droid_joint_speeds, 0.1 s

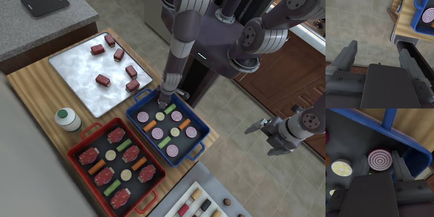R joints -46 44 44 87 -1 6 102, 288 50 23, 0 -1 -100, -82 -58 1, 52. L joints 59 14 22 121 0 23 -58, 216 446 231, 0 0 -100, 1 -100 0, 94. Torso joints 865. Base. Camera 638 256 774, -38 -21 -90, -72 67 15

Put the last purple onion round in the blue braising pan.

[0.00, 0.00, 0.00, 0.00, 0.00, 0.00, 0.00, 0.28, 0.00, 0.00, 0.00, 0.00, 0.00, 0.00, 0.00, 0.00, 0.000, 0.000, 0.000, 0.00]
